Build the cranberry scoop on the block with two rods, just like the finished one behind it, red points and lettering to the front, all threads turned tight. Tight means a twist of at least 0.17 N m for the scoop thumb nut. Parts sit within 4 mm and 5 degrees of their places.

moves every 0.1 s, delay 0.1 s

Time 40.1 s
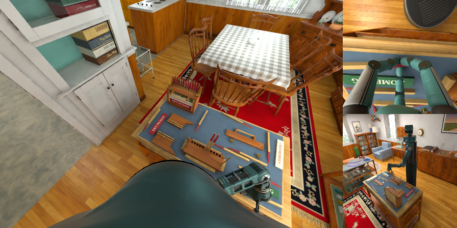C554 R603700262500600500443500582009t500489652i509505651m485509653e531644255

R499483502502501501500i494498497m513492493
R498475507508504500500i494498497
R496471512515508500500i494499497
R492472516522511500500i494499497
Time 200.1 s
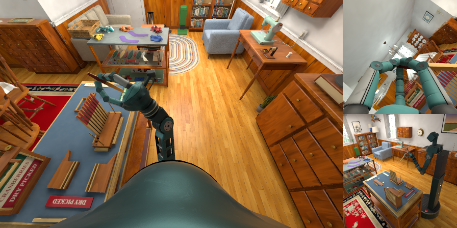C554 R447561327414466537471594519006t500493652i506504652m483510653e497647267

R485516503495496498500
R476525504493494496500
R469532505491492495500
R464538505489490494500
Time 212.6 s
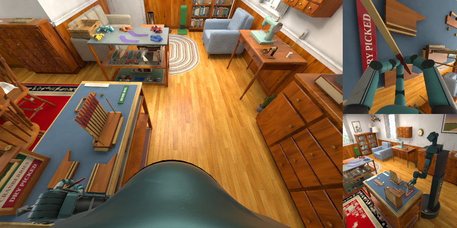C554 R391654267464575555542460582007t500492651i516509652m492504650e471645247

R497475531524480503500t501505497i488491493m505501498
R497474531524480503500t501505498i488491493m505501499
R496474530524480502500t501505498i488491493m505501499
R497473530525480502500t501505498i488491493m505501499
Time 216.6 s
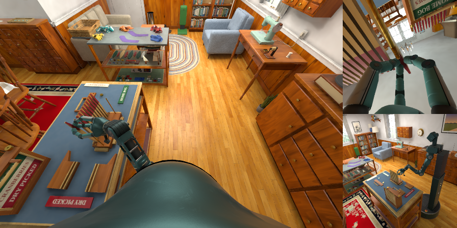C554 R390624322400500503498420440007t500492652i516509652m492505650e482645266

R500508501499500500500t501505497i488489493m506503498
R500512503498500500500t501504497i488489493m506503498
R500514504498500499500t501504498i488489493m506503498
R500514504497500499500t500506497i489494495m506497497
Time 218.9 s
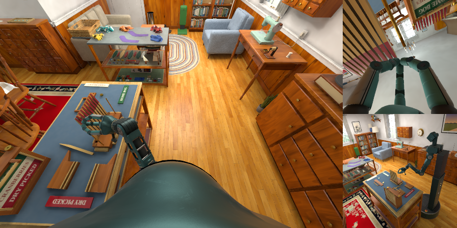C554 R402619326400501508494417444012t500485653i512507652m488507652e485646268

R529453513500507500500
R527456512500507500500
R522465510500506501500
R516475507500504501500m501500500
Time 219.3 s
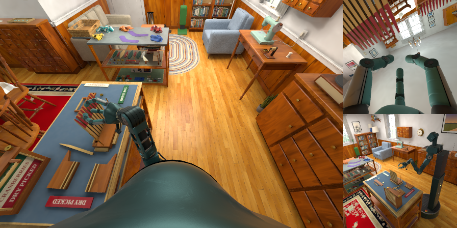C554 R414601331402501519489417445033t500475653i521512652m478512652e484641279

R508486503500502500500
hold
hold
hold
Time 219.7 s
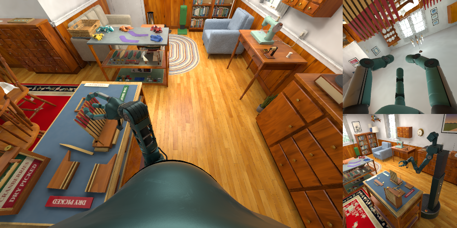C554 R416597332402501520488417445032t500475653i521512652m479512652e483640282

hold
hold
hold
hold
hold
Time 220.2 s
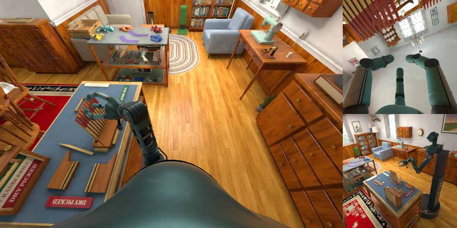C554 R416597332402501520488417445032t500475653i521512652m479512652e483640282

B502500502
B511500511
B526501525
B537501537
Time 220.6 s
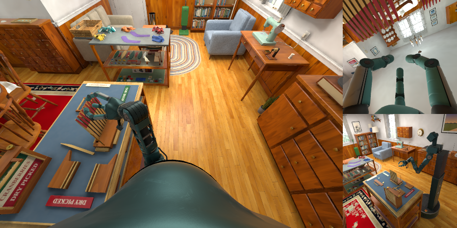C554 R416597332402501520488418445032t500475653i521512652m479512652e483640284

B539501538
R499502505 B530501529
B515500515
B502500507
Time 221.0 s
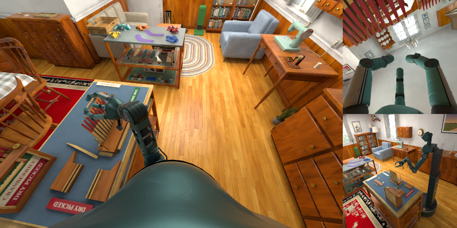C555 R416598331402501520488417446032t500475653i521512652m479512652e484640278

B498500512
B499500523
B500500534
B501500544
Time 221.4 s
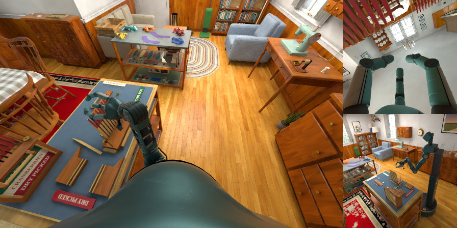C554 R416597332402501520488417445032t500475653i521512652m479512652e483640282

B501500552
R499499497 B501500559
B501500566
B501500571
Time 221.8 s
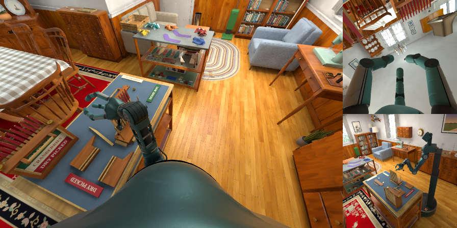C554 R416597332402501520488417445032t500475653i521512652m479512652e483640282

B501500575
R499501502 B501500578
R499500500 B501500580
B501500581
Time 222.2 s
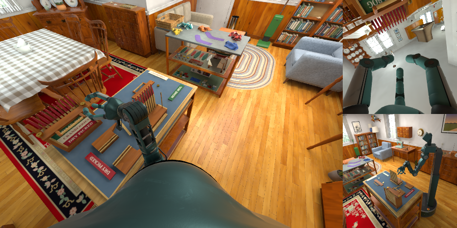C554 R415597331402501520488417445032t500475653i521512652m479512652e483640281

B501500580
B501500578
B501500575
B501500571
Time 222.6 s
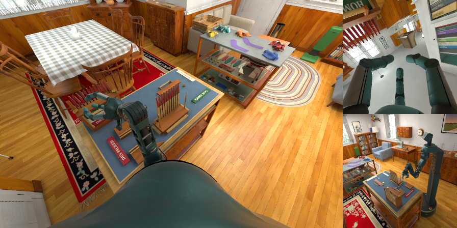C554 R415597332402501520488417445032t500475653i521512652m479512652e483640281

B500500565
B500500558
B501500550
R501500500 B501500542
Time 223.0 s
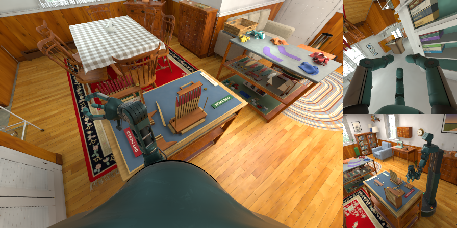C554 R416597332402501520488417445032t500475653i521512652m479512652e483640282

B500500533
R501500501 B500500523
R501500500 B500500513
hold
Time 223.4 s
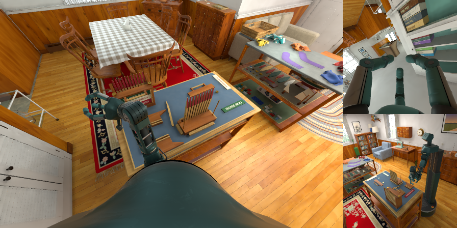C554 R416597332402501520488417445032t500475653i521512652m479512652e483640281

R501500501
hold
hold
hold
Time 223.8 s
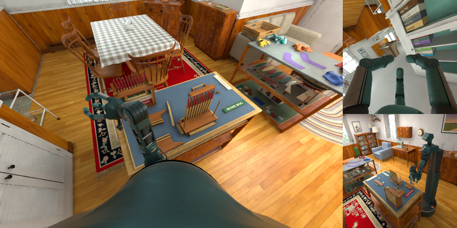C554 R416597332402501520488417445032t500475653i521512652m479512652e483640281

hold
R507505507501499496500
R515511515503497491500
R524518525505495486500
R530523531506494483500
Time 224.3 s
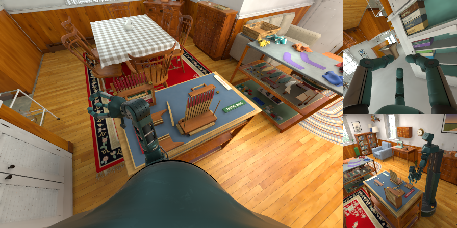C554 R420601336402509517482420442032t500475653i521512652m479512652e486638286

R535526534506494481500
R538527535506493480500
R539527535506492479500
R540527534505492479500
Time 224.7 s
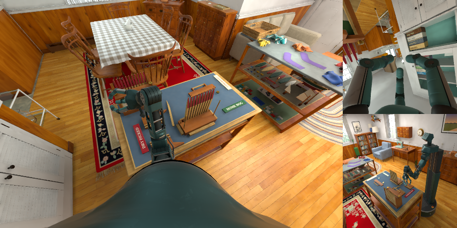C554 R436613351407535509468433433032t500475653i521512652m479512652e492632296

R541527532504492478500
R541526532504492478500
R541526532504491478500
R541527531504491479500
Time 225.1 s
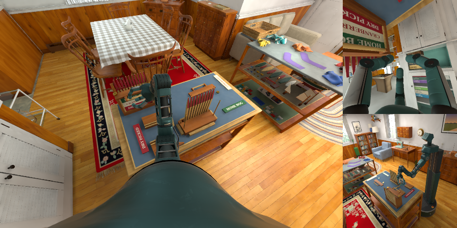C554 R454625365422563501459449424032t500475653i521512652m479512652e496625305

R540528532503491479500
R539529533504491478500
R537530533504491478500
R535531533505491478500
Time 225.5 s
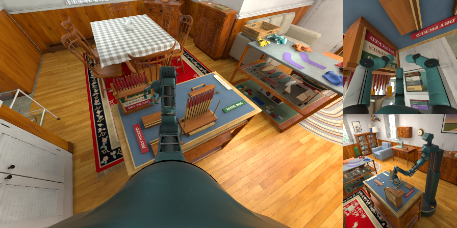C554 R472638379446584494457466416032t500475653i521512652m479512652e498617312

R533533534505491478500
R531534534506491478500
R529535532507491478500
R526536529507491479500
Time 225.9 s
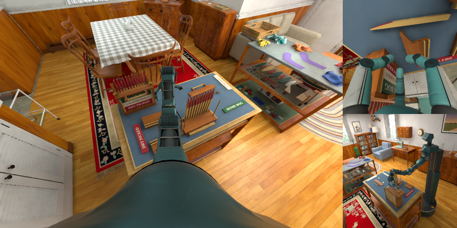C554 R488653393476597494462485409032t500475653i521512652m479512652e497610317

R517533520505494485500t500501500
R508529511503497492500
R502522504
R500514501502499499500
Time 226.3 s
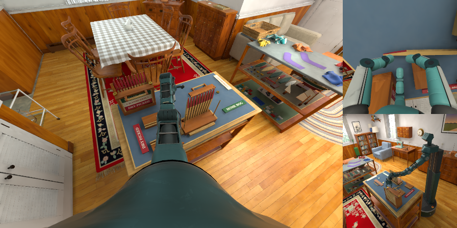C554 R495667400494600497468495405032t500476652i521512652m479512652e496606319

R499507501
hold
hold
hold
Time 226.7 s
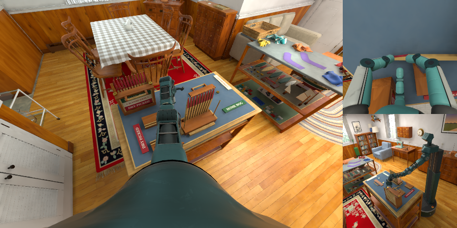C554 R495669401495600499468497405031t500476652i521512652m479512652e496607319

hold
R500507500
R500515500500501501500
R500517500
R500515500
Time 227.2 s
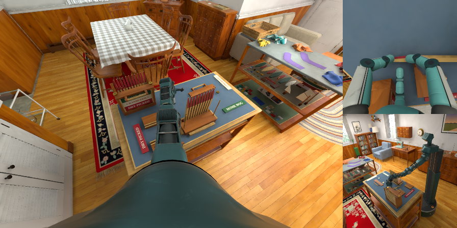C554 R495673401494600498468497405031t500476652i521512652m479512652e496605320

R500510500
hold
hold
Rt500502500i499499500m502499500
